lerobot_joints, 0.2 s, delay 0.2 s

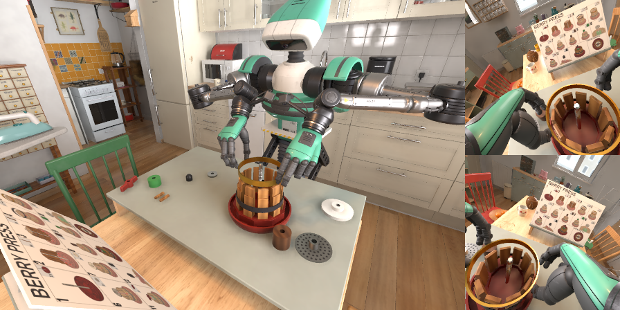R joints 82 19 -76 106 46 -84 86, 473 99 273, -1 26 -97, 100 4 0, 41, tips 15 19 124, 24 74 125, 6 75 125, -10 40 66, -21 39 59. L joints 82 83 -76 133 59 -68 79, 451 245 271, 7 -25 -97, -95 -31 1, 36, tips 12 -22 124, 23 -74 125, 6 -71 125, -10 -41 63, -22 -40 57. Torso joints 279. Base. Camera 902 507 595, -62 -64 -45, -71 71 -3
{"right_j1.pos": 81.8, "right_j2.pos": 18.6, "right_j3.pos": -75.9, "right_j4.pos": 106.5, "right_j5.pos": 45.5, "right_j6.pos": -84.3, "right_j7.pos": 85.8, "right_grip.pos": 42, "right_thumb_x.pos": 15.3, "right_thumb_y.pos": 18.8, "right_thumb_z.pos": 124.4, "right_index_x.pos": 23.5, "right_index_y.pos": 74.2, "right_index_z.pos": 125.1, "right_middle_x.pos": 6.3, "right_middle_y.pos": 74.9, "right_middle_z.pos": 124.9, "right_ring_x.pos": -10.1, "right_ring_y.pos": 39.8, "right_ring_z.pos": 66.2, "right_little_x.pos": -21.4, "right_little_y.pos": 38.7, "right_little_z.pos": 59.4, "left_j1.pos": 82.4, "left_j2.pos": 83.0, "left_j3.pos": -75.7, "left_j4.pos": 133.3, "left_j5.pos": 59.1, "left_j6.pos": -67.6, "left_j7.pos": 78.7, "left_grip.pos": 37, "left_thumb_x.pos": 12.4, "left_thumb_y.pos": -21.8, "left_thumb_z.pos": 124.1, "left_index_x.pos": 23.2, "left_index_y.pos": -73.9, "left_index_z.pos": 125.5, "left_middle_x.pos": 6.2, "left_middle_y.pos": -71.3, "left_middle_z.pos": 124.9, "left_ring_x.pos": -9.6, "left_ring_y.pos": -40.7, "left_ring_z.pos": 62.9, "left_little_x.pos": -21.6, "left_little_y.pos": -39.8, "left_little_z.pos": 56.8, "t1.pos": 279.3, "forward.pos": 0.0, "left.pos": 0.0, "turn_left.pos": 0.0}

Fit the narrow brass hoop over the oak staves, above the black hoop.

{"right_j1.pos": 81.5, "right_j2.pos": 18.6, "right_j3.pos": -76.1, "right_j4.pos": 106.6, "right_j5.pos": 45.1, "right_j6.pos": -84.0, "right_j7.pos": 85.9, "right_grip.pos": 39, "right_thumb_x.pos": 17.3, "right_thumb_y.pos": 20.0, "right_thumb_z.pos": 124.3, "right_index_x.pos": 24.5, "right_index_y.pos": 72.9, "right_index_z.pos": 125.3, "right_middle_x.pos": 7.1, "right_middle_y.pos": 75.4, "right_middle_z.pos": 125.5, "right_ring_x.pos": -10.1, "right_ring_y.pos": 39.8, "right_ring_z.pos": 66.3, "right_little_x.pos": -21.1, "right_little_y.pos": 38.7, "right_little_z.pos": 59.3, "left_j1.pos": 82.0, "left_j2.pos": 82.9, "left_j3.pos": -76.0, "left_j4.pos": 133.6, "left_j5.pos": 58.2, "left_j6.pos": -67.2, "left_j7.pos": 79.3, "left_grip.pos": 36, "left_thumb_x.pos": 14.6, "left_thumb_y.pos": -22.1, "left_thumb_z.pos": 124.1, "left_index_x.pos": 23.5, "left_index_y.pos": -72.8, "left_index_z.pos": 125.3, "left_middle_x.pos": 6.1, "left_middle_y.pos": -71.4, "left_middle_z.pos": 124.8, "left_ring_x.pos": -9.7, "left_ring_y.pos": -40.7, "left_ring_z.pos": 64.3, "left_little_x.pos": -21.4, "left_little_y.pos": -39.8, "left_little_z.pos": 57.0, "t1.pos": 279.4, "forward.pos": 0.0, "left.pos": 0.1, "turn_left.pos": 0.0}
